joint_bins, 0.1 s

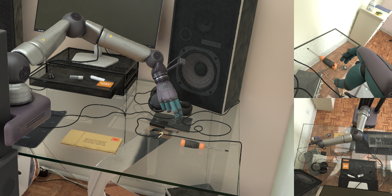R joints 8 74 -64 72 22 53 111, 438 -496 129, 16 -34 -92, -90 -44 1, 52, tips 15 13 124, 23 80 125, 6 80 125, -10 40 66, -22 39 60. Torso joints 730. Camera -993 -785 796, 88 26 -39, 32 -94 9

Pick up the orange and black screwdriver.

140 135 127 111 127 141 134 138 128 128 128 128 128 128 128 128 128 128 128 128 128 128 128 128
